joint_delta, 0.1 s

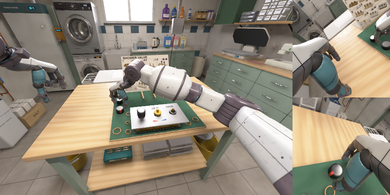R joints 105 29 -68 95 69 -68 13, 799 52 83, -1 1 -100, 65 76 0, 45, tips 21 13 153, 21 103 155, 9 54 93. L joints 101 61 -46 113 69 -88 34, 725 312 235, 1 -1 -100, -99 16 -1, 58, tips 22 -4 153, 22 -112 154, 9 -54 93. Torso joints 387. Base. Head -10 33. Camera 240 -15 478, 83 -14 -55, -17 -99 0

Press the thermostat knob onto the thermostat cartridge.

R495501500501496508495501t500500500i500500500m500500500 L500500500500501501500501t500500500i500500500m500500499 B500500500 E500501
